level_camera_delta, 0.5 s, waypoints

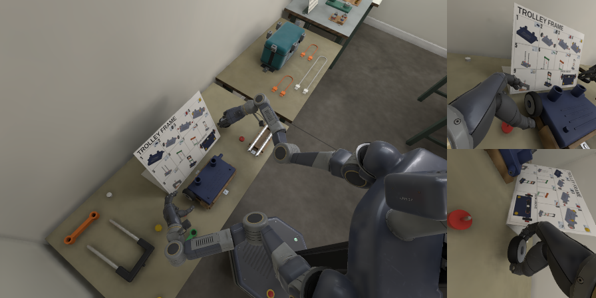R 110 964 724, -40 84 36, -76 -9 -64, 63, tips 15 8 124, 23 86 126, 7 86 125, -10 41 57, -21 40 52. L -82 942 264, 42 59 69, 82 8 -57, 82, tips 15 2 125, 23 -95 126, 6 -95 126, -10 -40 66, -22 -40 59. Base. Camera 1016, 9 87 49, 99 -10 0

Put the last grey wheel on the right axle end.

R518492460463523499485t501524497i500488499m500487498r499501499l500501499 L500500500500500500501t500500500i500500500m500499500r500499499l500500500 B500500500
